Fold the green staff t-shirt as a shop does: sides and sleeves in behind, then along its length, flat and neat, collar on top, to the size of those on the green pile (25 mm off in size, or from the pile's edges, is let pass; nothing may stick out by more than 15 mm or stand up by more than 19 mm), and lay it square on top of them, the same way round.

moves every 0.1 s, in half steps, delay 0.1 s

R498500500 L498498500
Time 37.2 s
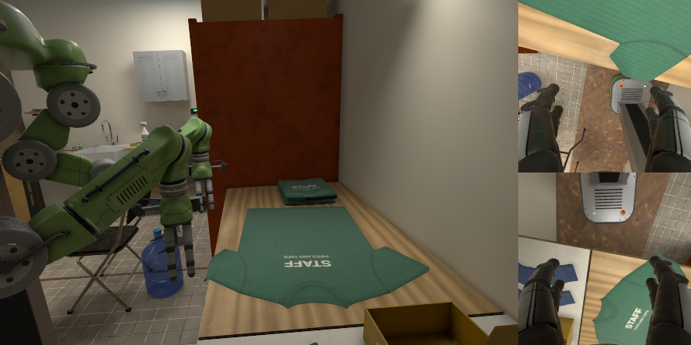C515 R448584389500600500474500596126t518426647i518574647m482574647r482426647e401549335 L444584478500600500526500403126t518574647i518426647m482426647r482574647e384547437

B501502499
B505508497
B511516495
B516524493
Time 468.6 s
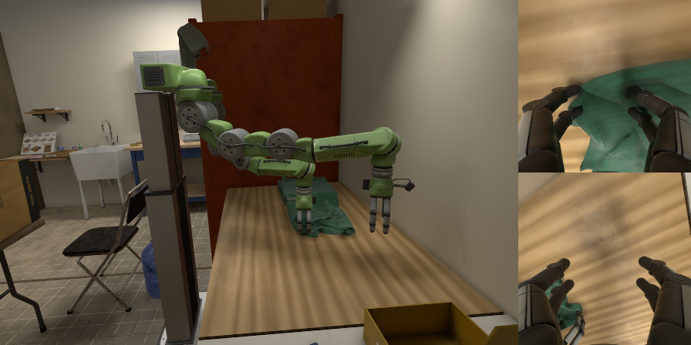C515 R589596447500600500461500408099t518442646i518557647m482558647r482443646e515534472 L539629509500600499514501599075t518546646i518455646m482455646r482546646e479562558

L497502495r500503501
L497502495t500506500i500495500m500491499r500505500
L495502497r500504500
L495502495t500507499i500495499m500490499r500507500
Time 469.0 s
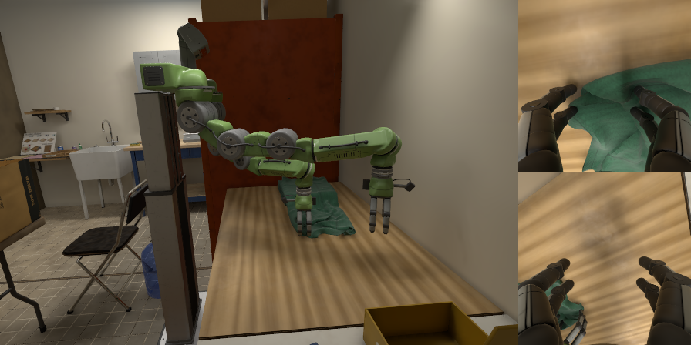C515 R589596447500600500461500408099t518442646i518557647m482558647r482443646e515534472 L539629508500600500514500599085t518551647i518451647m482449646r482551646e479562558

L497502495500500502500t500504500i500498500m500492500r500505501
L497502495t500507500i500495500m500488499r500508500
L495502497500500500500t500500501i500498500m500491499r500505500
L495502495t500502500i500494500m500486498r500510499
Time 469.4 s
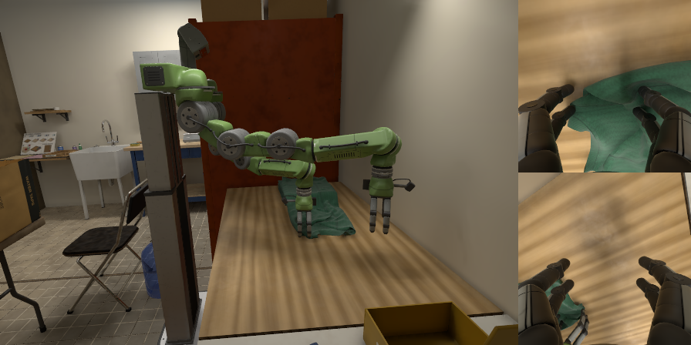C515 R589596447500600500461500408099t518442646i518557647m482558647r482443646e515534472 L539629506500600500514500599097t518559647i518446647m482445647r482555647e480561556

L497502495t500498500i500497500m500488498r500507499
L497502495t500504500i500493500m500487498r500511499
L497502497t500502500i500497500m500502501r500506499
L497500497t500507500i500494500m500502502r500510499
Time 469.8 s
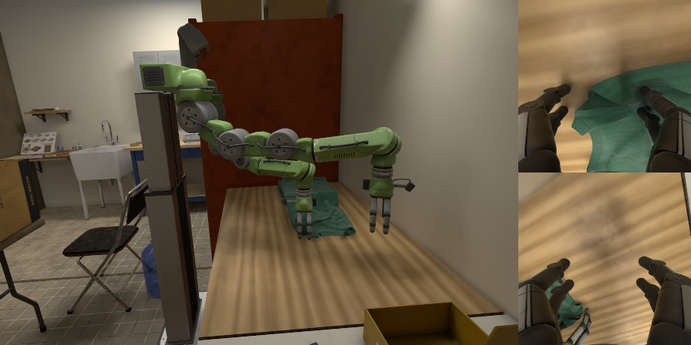C515 R589596447500600500461500408099t518442646i518557647m482558647r482443646e515534472 L538630505500600500514500599103t518560647i518441647m482433645r482563646e480561556

L497500497t500503500i500498500m500505502r500505500
L497502497t500507499i500494500m500498501r500509499
L497500497t500504499i500497500m500499500r500504499
L497500497500500500500t500507499i500494500m500495500r500507499
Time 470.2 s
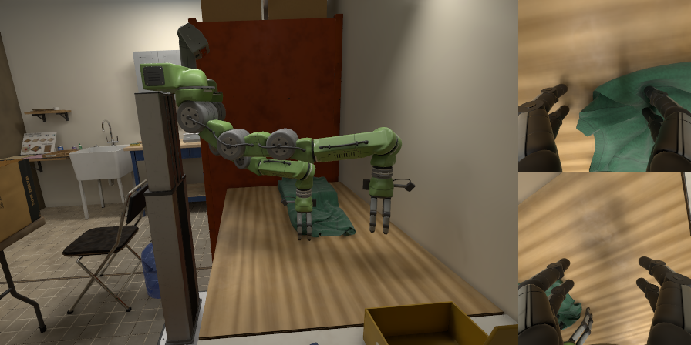C515 R589596447500600500461500408099t518442646i518557647m482558647r482443646e515534472 L538630504500600500514500599115t518567646i518436647m482435647r482570646e480560555

L497500497i500496500
Lt501504500r500503500
Lr500500501
Lt500499501r500498501
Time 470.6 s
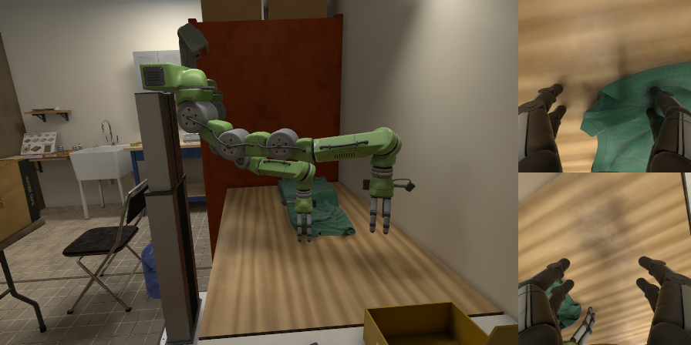C515 R589596447500600500461500408099t518442646i518557647m482558647r482443646e515534472 L538630503500600501514499599126t519573646i518431647m482431647r482574646e480560554

L498500502t500498501r500497501
L498500502t500496502i500502501m500502501r500497502
L498496502t500492502i500508502m500508502r500491503
L498490502t500488503i500514503m500514503r500484505
L498480502m500512502r500486504
L499472504t500495501i500507501m500506501r500491502
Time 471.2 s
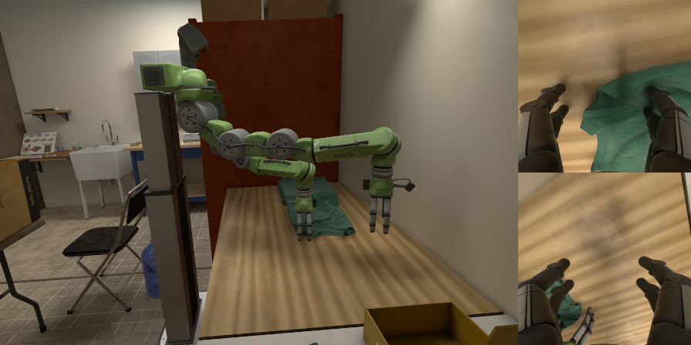C515 R589596447500600500461500408099t518442646i518557647m482558647r482443646e515534472 L538629503500600501514499599108t519564648i518440649m482440649r482565649e480560554

L499462504t500501500i500499500m500498500r500499500
L499454506t500506499i500490499m500491499r500507498
L500452510t500509498i500486497m500487497r500510496
L501452515500498502500t500506498i500489497m500490497
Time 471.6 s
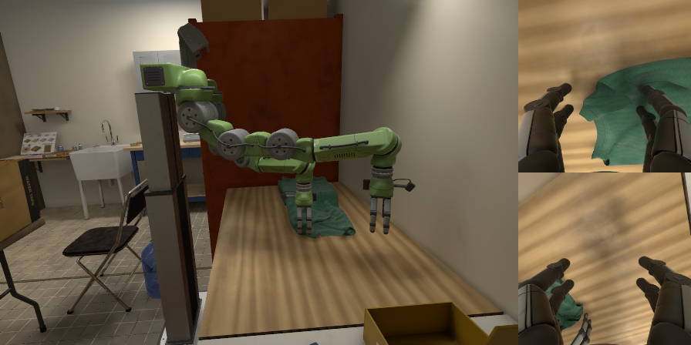C515 R589596447500600500461500408099t518442646i518557647m482558647r482443646e515534472 L538620504500600500514500599114t519566648i518436649m482436649r482565649e480557555

L503450523500496502500
L503448535500496500500t500499499i500499499m500499499r500501499
L504448550500496500500
L505448564500496500500t500498500i500502500m500502500r500498500
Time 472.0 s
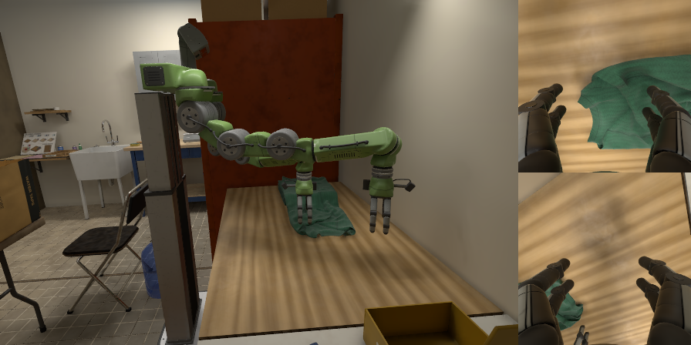C515 R589596447500600500461500408099t518442646i518557647m482558647r482443646e515534472 L539610509500600500512500599121t519568647i518431647m482431647r482569646e479555559

L506448577500496500500
L507452583502496502500t500498500i500502500m500502500r500498500
L507456592502496502500t500496501i500505502m500505502r500495502
L508460596502496500500t500499500i500502500m500502500r500498500
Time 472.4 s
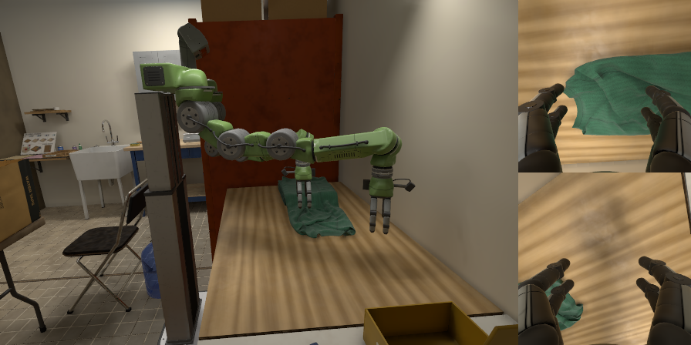C515 R589596447500600500461500408099t518442646i518557647m482558647r482443646e515534472 L541600525500600499509501600117t519566647i518433647m482434647r482567647e477553568

L507464600502496500500t500499501i500504501m500504501r500495501
L507468600502496502500t500494502i500510502m500510502r500489502
L507472600502494502500t499500500i500499500m500499500r500500499
L510476598t500495500i500507501m500507501r500493501
